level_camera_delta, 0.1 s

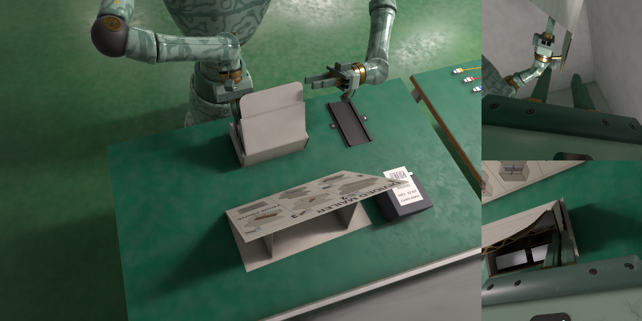R 14 795 517, 18 81 -56, -97 4 -26, 3. L 228 701 587, -96 -5 -27, 26 -51 -82, 34. Base. Camera 1737, 2 90 43, 100 -3 0

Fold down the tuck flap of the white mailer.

R501501500500499500502 L479498493500500500500 B500500500
